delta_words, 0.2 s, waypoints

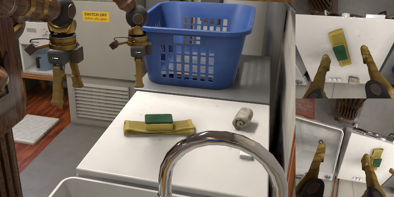R -208 401 923, 0 100 0, 28 0 96, 100. L -34 490 1236, 1 100 -1, -2 1 100, 85. Camera 670, 0 42 91, 100 1 0

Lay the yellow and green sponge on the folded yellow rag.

R right 0 tipaway 0 L left 1 up 1 away 1 tipaway 0
